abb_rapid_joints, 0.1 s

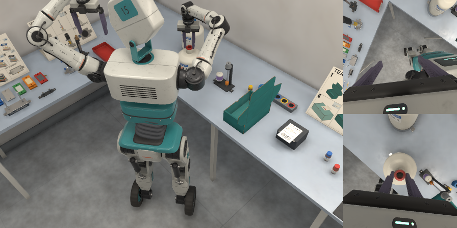R joints 111 19 -116 70 -64 81 -136, 557 -127 240, 0 0 -100, 0 -100 0, 41. L joints 16 136 33 103 -27 115 -144, 222 299 547, 0 0 -100, 0 -100 0, 128. Torso joints 392. Base. Camera -1013 -419 1413, 64 19 -75, 19 -98 -8
T_ROB_R: MoveAbsJ [111.5,18.7,-115.8,69.8,-64.1,80.6,-135.7], vmax, fine, tool0;
T_ROB_R: g_MoveTo 40.6;
T_ROB_L: MoveAbsJ [15.7,136.0,33.0,102.8,-27.1,115.0,-143.7], vmax, fine, tool0;
T_ROB_L: g_MoveTo 128.0;
Set_torso [391.9];
Set_base [0.0,0.0,0.0];

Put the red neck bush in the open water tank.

T_ROB_R: MoveAbsJ [111.5,18.9,-115.8,70.1,-64.2,80.5,-135.6], vmax, fine, tool0;
T_ROB_R: g_MoveTo 61.6;
T_ROB_L: MoveAbsJ [15.7,136.0,33.1,102.7,-27.1,115.1,-143.7], vmax, fine, tool0;
Set_base [-0.3,-0.1,0.0];
